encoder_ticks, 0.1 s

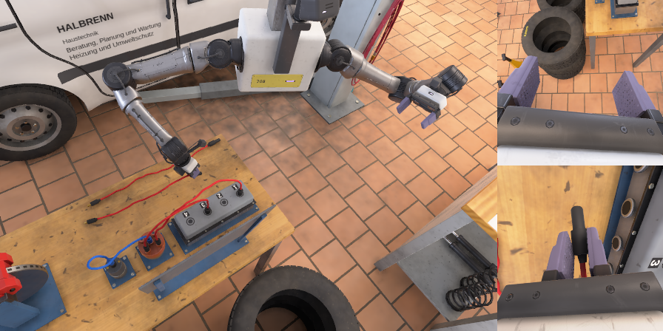R joints 43 80 -66 121 88 -61 78, 364 -354 127, 1 35 -94, 67 69 26, 20. L joints 18 65 29 117 114 -91 140, 387 412 476, 45 -71 -55, -89 -36 -27, 94. Torso joints 359. Camera 1041 -337 1263, -52 16 -84, 12 99 11
2532,2962,1292,3425,3051,1355,2932,20,2248,2786,2373,3377,3349,1013,3641,94,359

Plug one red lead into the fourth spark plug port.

2561,2941,1308,3431,2970,1321,2917,0,2247,2786,2374,3377,3349,1013,3641,94,359
